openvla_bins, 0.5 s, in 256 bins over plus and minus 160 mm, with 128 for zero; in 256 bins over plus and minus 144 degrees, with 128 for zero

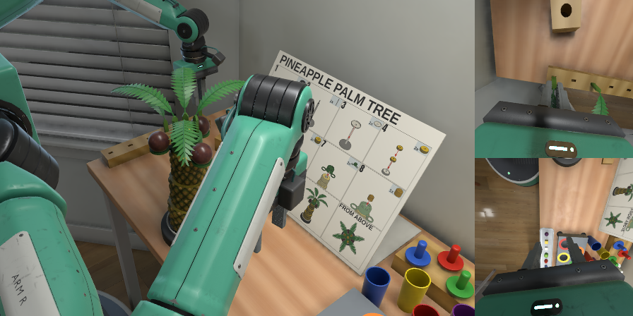R 43 106 654, -1 79 61, 63 -47 61, 51. L -107 -162 1247, 4 82 57, -80 37 -48, 10. Camera 727, 0 -79 -61

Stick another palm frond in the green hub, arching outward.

128 128 128 128 128 128 119 156 116 66 128 138 136 0
